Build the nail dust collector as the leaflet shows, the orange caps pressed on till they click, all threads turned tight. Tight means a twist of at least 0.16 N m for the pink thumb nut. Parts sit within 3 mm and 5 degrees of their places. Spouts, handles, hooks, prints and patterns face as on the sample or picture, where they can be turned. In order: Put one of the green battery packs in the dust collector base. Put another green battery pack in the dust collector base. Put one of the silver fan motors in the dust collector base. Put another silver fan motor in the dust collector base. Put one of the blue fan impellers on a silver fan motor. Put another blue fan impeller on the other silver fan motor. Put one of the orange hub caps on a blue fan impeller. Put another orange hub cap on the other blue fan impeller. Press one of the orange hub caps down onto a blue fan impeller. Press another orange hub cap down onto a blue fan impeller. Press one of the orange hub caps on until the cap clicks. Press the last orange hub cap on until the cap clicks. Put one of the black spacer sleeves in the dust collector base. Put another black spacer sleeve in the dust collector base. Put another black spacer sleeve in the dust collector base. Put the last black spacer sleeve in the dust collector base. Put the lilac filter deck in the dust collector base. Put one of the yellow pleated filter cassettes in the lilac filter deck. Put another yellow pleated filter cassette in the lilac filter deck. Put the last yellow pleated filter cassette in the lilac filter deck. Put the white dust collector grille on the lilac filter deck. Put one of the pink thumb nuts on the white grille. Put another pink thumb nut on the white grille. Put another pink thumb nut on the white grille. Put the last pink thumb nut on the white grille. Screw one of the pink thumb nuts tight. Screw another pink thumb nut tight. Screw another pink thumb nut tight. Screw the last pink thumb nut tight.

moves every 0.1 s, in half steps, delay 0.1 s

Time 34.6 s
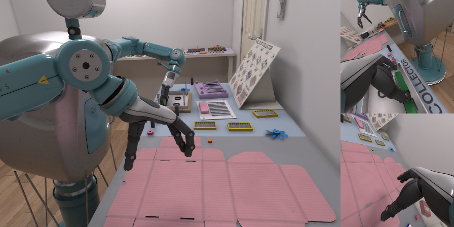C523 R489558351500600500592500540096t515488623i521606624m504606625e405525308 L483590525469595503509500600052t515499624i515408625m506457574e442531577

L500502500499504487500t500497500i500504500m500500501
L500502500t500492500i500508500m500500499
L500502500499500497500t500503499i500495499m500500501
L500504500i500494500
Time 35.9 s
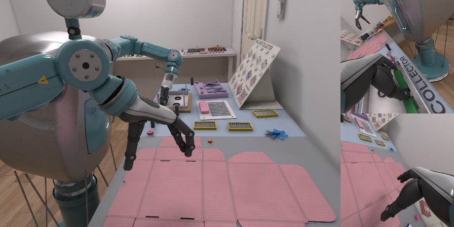C523 R489558351500600500592500540096t515488623i521606624m504606625e405525308 L483593525476597502510500600044t515494625i515413626m506457574e440529578

Lt500499500i500501500
Lt500492500i501508500m500500498
Lt501484499i502516499m500500497
Lt501481498i502519498m500500497
Lt501479498i501520498m500500497
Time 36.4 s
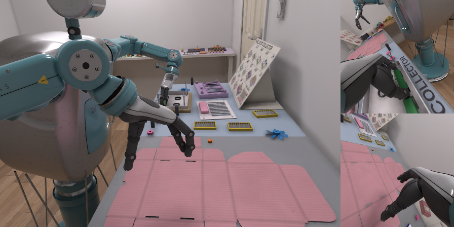C523 R489558351500600500592500540096t515488623i521606624m504606625e405525308 L483593525476597502510500600040t515492625i516416626m506457572e440529578

Lm500500497
Lm500500497
Lm500500497
hold
Lm500500497
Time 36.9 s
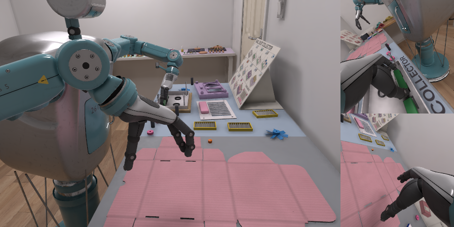C523 R489558351500600500592500540096t515488623i521606624m504606625e405525308 L483593525476597502510500600040t515491625i515416626m506457567e440529578

hold
L500498500
L500496500501500503500m500499498
L501496498501500510500
L504498498501500517500
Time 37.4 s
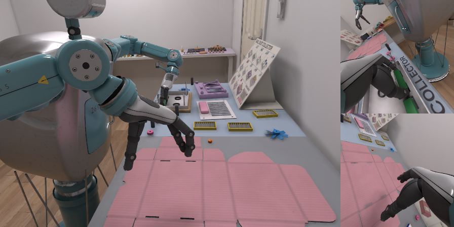C523 R489558351500600500592500540096t515488623i521606624m504606625e405525308 L483593525475597502510500600040t515491625i515416626m506456564e440529578

L506500499502500520500
L506500499503500521500
L506502499503500521500
L506502499502500520500
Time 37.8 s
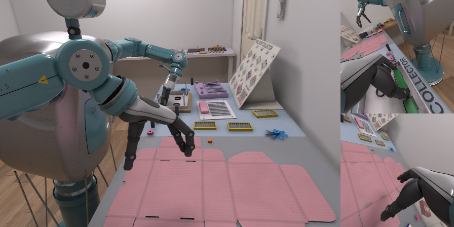C523 R489558351500600500592500540096t515488623i521606624m504606625e405525308 L484593525462592503510500600040t515491625i515416626m506455563e446533576

L504502500502500520500e527510491
L504504500503502518500
L504506498502502515500
L503508499501500513500
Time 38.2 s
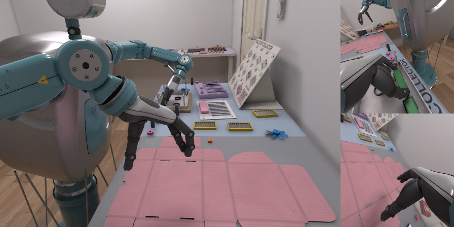C523 R489558351500600500592500540096t515488623i521606624m504606625e405525308 L484593525449586505510500599040t515491625i515416626m506455563e452536574

L502512501
L500516500
hold
hold
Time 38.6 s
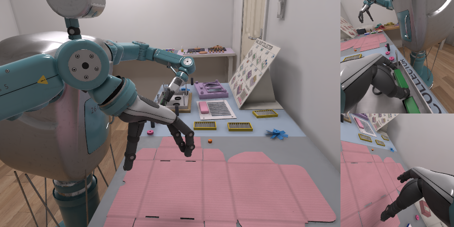C523 R489558351500600500592500540096t515488623i521606624m504606625e405525308 L484594525444583505510501599041t517492625i516416626m506455563e455538573

hold
L500506500
L500504500t499484499i501515499
L500502500t499495500i500505500
Lt500501500i500499500
L501502498t500501500i500499500
Lt500501500i500498500
Lt500502500i500498500
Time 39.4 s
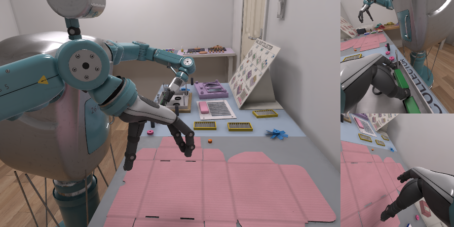C523 R489558351500600500592500540096t515488623i521606624m504606625e405525308 L484594525444583505510501599044t517494625i516415626m506455563e455538573

Li500497500
hold
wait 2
L497496501500500486500
L494492501497500472500
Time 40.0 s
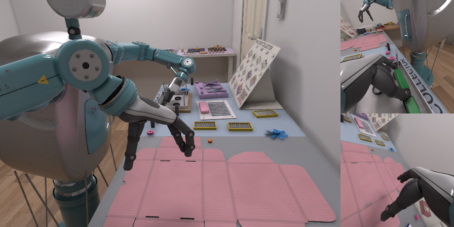C523 R489558351500600500592500540096t515488623i521606624m504606625e405525308 L484594524444583505510500599047t518496625i516412626m506455563e455538573

L493490500495500466500m500500501
L493494500496500469500t499500500m500501505
L494496501497500472500t498500500i499499500m500502507
L494496501498500477500m500501507
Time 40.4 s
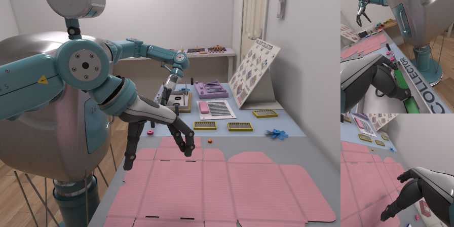C523 R489558351500600500592500540096t515488623i521606624m504606625e405525308 L484593525463593504510500599047t517496625i516412626m506456565e446533576

L497496501500500486500m500500506
hold
L500500500t499500500
hold
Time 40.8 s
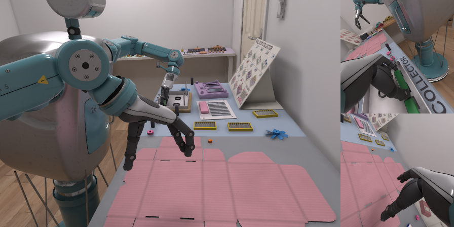C523 R489558351500600500592500540096t515488623i521606624m504606625e405525308 L484592525474597503510500599047t516496625i515411626m506457573e441530578

Lt500496500i500504500
Lt500490500i500510500
Lt500490500i500511500
Lt500497500i500502500
L500500500t501487499i501511499m500500498
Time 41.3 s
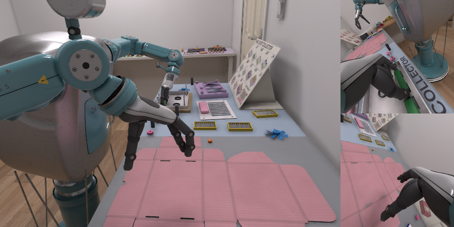C523 R489558351500600500592500540096t515488623i521606624m504606625e405525308 L483592525474597503510500599042t515493625i515416626m506457574e441530578

Lt501476498i502521498m500500497
Lt501474497i502524497m500500497
Lt501472496i502527496m500500497
Lm500500497
Lm500500497
Lt502472496m500500497
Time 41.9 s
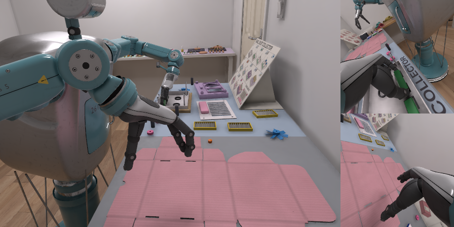C523 R489558351500600500592500540096t515488623i521606624m504606625e405525308 L483592525474597503510500599040t515491625i515417626m506457569e441530578

hold
Lm500500497
hold
L498498499
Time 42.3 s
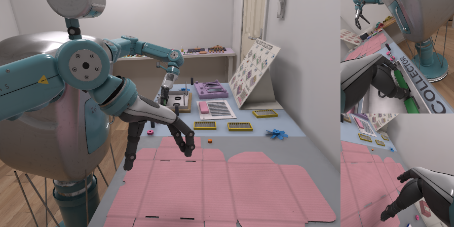C523 R489558351500600500592500540096t515488623i521606624m504606625e405525308 L483592525474597503510500599040t515491625i515417626m506457566e441530578

L497496501t501472496m500499498
L497496501500500504500
L498496499501500510500
L503498499500500514500
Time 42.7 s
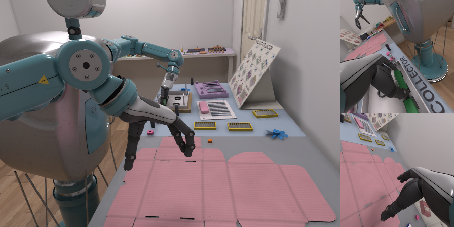C523 R489558351500600500592500540096t515488623i521606624m504606625e405525308 L483592525472596503510500599040t514491625i514417626m506456563e441530578

L506498499502500515500
L506498499502500515500
L504500498501500517500
L506502499501500517500
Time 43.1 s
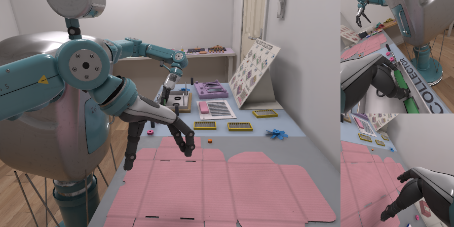C523 R489558351500600500592500540096t515488623i521606624m504606625e405525308 L483592525461592504510500599040t514491625i514417626m506456563e445533576

L506502499502500515500
L506502499502500515500
L506504499502500515500
hold
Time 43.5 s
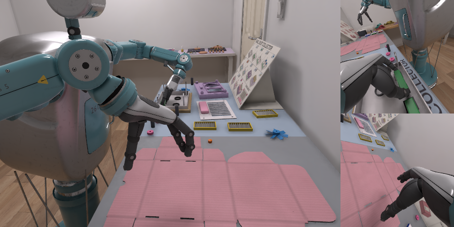C523 R489558351500600500592500540096t515488623i521606624m504606625e405525308 L484592525451587505510501599040t515491625i515417626m506456563e451536575

L501502498501500503500
hold
hold
hold
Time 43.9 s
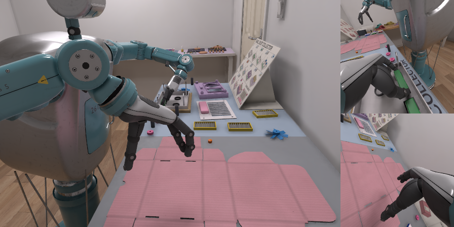C523 R489558351500600500592500540096t515488623i521606624m504606625e405525308 L484592525448585505510501599040t516492625i515417626m506456563e453537574

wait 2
L498498499507502497500
L498494499511504493500
L497492501513504491500
L497492501510504492500
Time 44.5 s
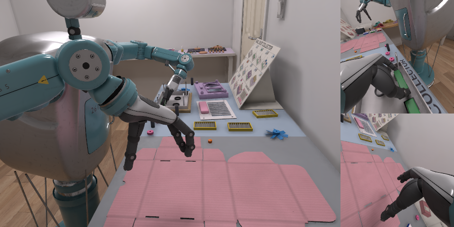C523 R489558351500600500592500540096t515488623i521606624m504606625e405525308 L484592525450586509512496599040t515491625i515417626m506456563e452536574

hold
hold
hold
hold
L498500499
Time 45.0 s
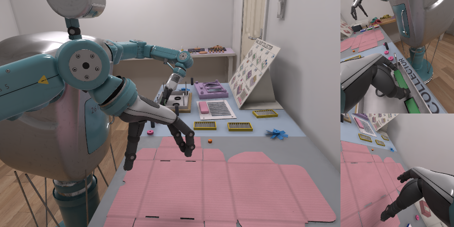C523 R489558351500600500592500540096t515488623i521606624m504606625e405525308 L484591525453587514513492599040t515491625i515417626m506456563e452535574

hold
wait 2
L497502501500502493500
L496504500500502488500
L497504498
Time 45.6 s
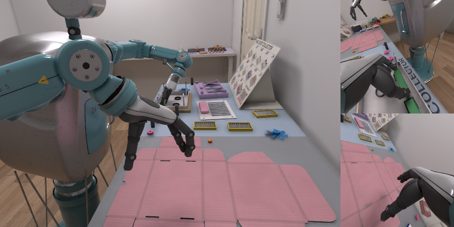C523 R489558351500600500592500540096t515488623i521606624m504606625e405525308 L483591525456589514514491599040t515491625i515417626m506456563e451535575

L498502496497500498500
L499502497491500499500
L499502502488500500500
L499502502490500501500
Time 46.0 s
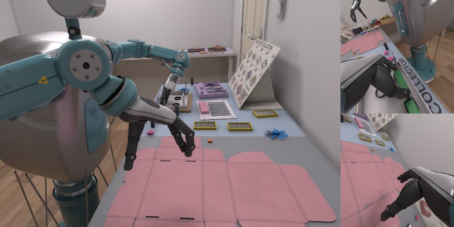C523 R489558351500600500592500540096t515488623i521606624m504606625e405525308 L483592524458590511513494599040t515492625i515417626m506456563e449534575

L499502502495500504500
L500502500499500509500
L503504499501500513500
L504506498502500515500
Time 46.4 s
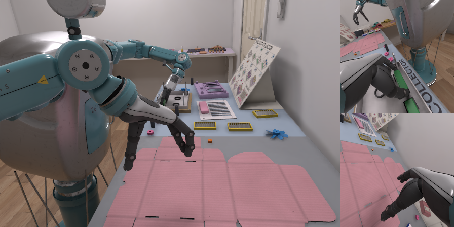C523 R489558351500600500592500540096t515488623i521606624m504606625e405525308 L483592525455589508514498599040t515492625i514417626m506456563e450535575

L504506498502500515500
L503510499501500510500
L500514500
hold
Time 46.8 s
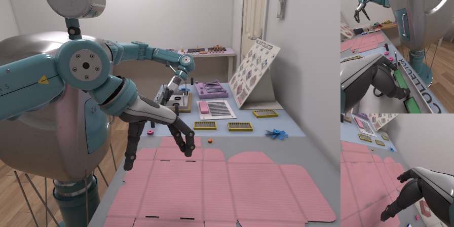C523 R489558351500600500592500540096t515488623i521606624m504606625e405525308 L484593525447585509514498599040t515492625i515417626m506456563e454537573

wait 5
Lt500479498i502520498m500499500
L498502499t500493500i501507500m500499500
Lt500501500i500499500m500501500
L498502499t500501500m500501500
Lt500501500i500498500
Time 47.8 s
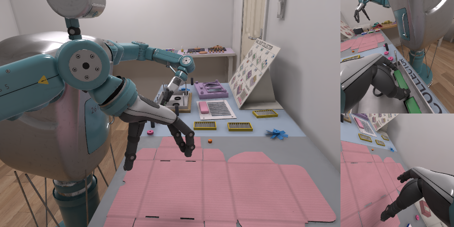C523 R489558351500600500592500540096t515488623i521606624m504606625e405525308 L484593524447585509514498599043t515494625i515416626m506456563e454538573

Lt500501500i500498500
L500500500t500502500i500497500
Li500497500
Lm500500501
Lt500499500i500498500m500501506
L500494500499500494500t500499500m500501508
L497486501495498482500m500501507
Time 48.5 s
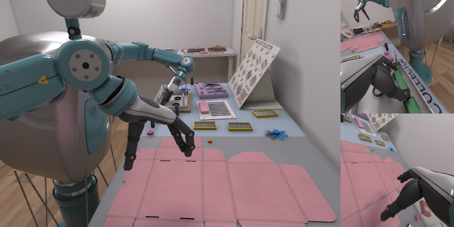C523 R489558351500600500592500540096t515488623i521606624m504606625e405525308 L484594524447585509514498599047t515497625i515412626m506456565e454538573

L496478502494496472500m500499505
L497478505495496471500m500499503
L500484504495496478500t500495500i500504500m500499503
L501492503t500490500i500510500
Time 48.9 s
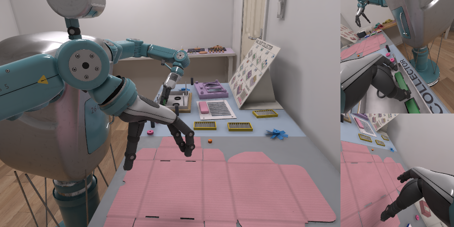C523 R489558351500600500592500540096t515488623i521606624m504606625e405525308 L484590525462592505512499599047t515496625i515411626m506456573e446533576

Lt500489500i500510500m500500501
L500500500t500490500i500510500
Lt501493499i501508499m500500499
Lt500502500i500502500m500501500
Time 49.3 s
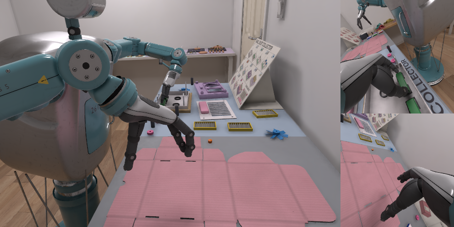C523 R489558351500600500592500540096t515488623i521606624m504606625e405525308 L484589525466594503511500599031t515485625i515422626m506456574e444531577

Lt500499500i500501500m499500500
Lt500489499i501513498m500500499
L500502500t500498500i500501500m500499500
L500508500t500501500i500497500
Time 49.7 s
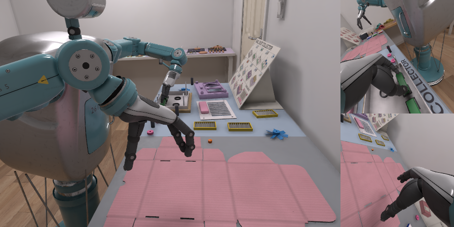C523 R489558351500600500592500540096t515488623i521606624m504606625e405525308 L484589525466594503511500599023t515480624i516429625m506457574e444532577

L500512500i499493501m500500501
L500516500
L499522502
L499526502i499496500
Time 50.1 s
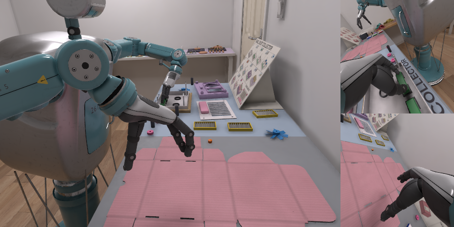C523 R489558351500600500592500540096t515488623i521606624m504606625e405525308 L484590525466594503511500599023t516480624i516428625m506456574e444532577

L499524502t498506501i499492500
L496514502t497506501i498491500
L496504502t496507501i498490501
L496496502t496508501
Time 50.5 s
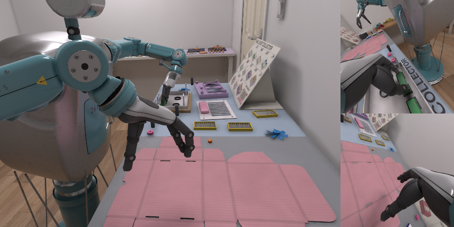C523 R489558350500600500592500540096t515488623i521606624m504606625e405525308 L484590525466594504511500599024t517480624i516426625m506456575e445532577

L498494503i500498500
L499494502t499503500i501503500
Lt501498500i501504500
hold
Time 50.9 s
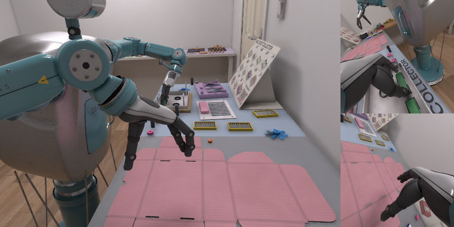C523 R489558351500600500592500540096t515488623i521606624m504606625e405525308 L484589525466594503511500599035t514488625i515419625m506456575e444532577

Lt501497500
hold
hold
L500480500
L500458500
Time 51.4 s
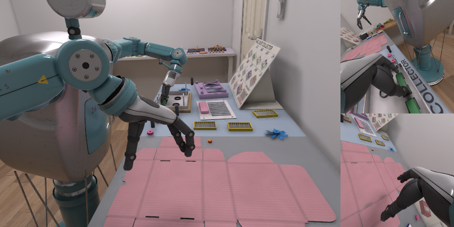C523 R489558351500600500592500540096t515488623i521606624m504606625e405525308 L484589525466594503511500599030t515484625i515422626m506456575e444531577

L500442500
L500438500
L500448500
L500464500
